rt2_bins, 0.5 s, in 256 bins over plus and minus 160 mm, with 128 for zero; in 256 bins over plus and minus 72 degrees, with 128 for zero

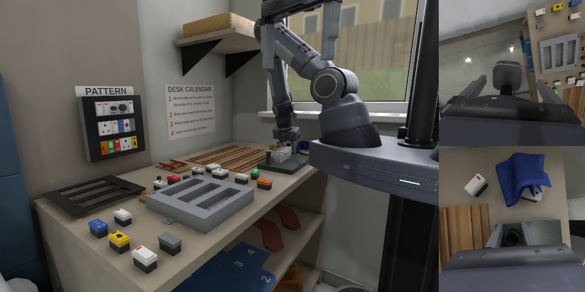R -99 -511 818, -36 -12 -92, -31 95 0, 40. L 444 -35 1147, 0 0 -100, 0 -100 0, 110. Base. Camera 777 249 1093, -53 -82 -21, -84 54 -3

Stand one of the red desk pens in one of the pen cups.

0 132 129 172 128 128 128 162 128 128 128 128 128 128 0 128 128 128
